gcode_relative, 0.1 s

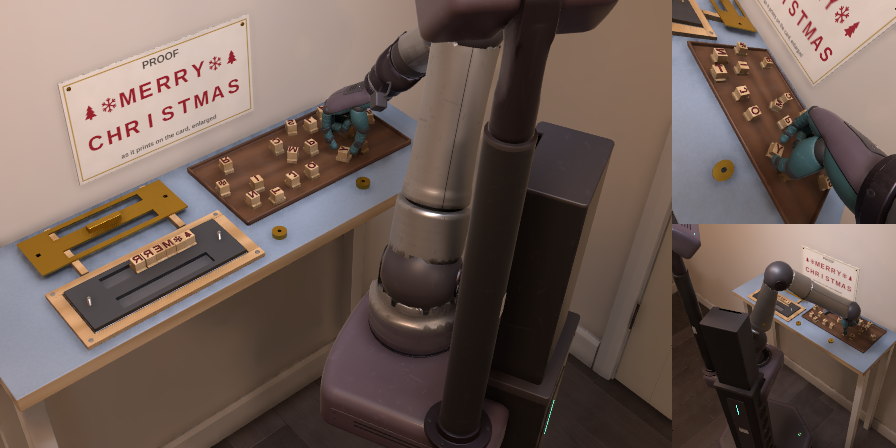R 336 -338 34, 0 0 -100, 100 10 0, 12, tips 15 28 124, 15 66 125, 7 43 74, -10 40 66, -22 39 59. Base. Camera -205 874 1013, 31 -68 -66, -90 -43 2

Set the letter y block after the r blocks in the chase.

G91 G1 X-0.6 Y0.2 Z-1.3 A0.0 B0.0 C0.0 S7.0
M100 (thumb) 0.1 4.9 0.0
M100 (index) 0.1 -4.8 0.0
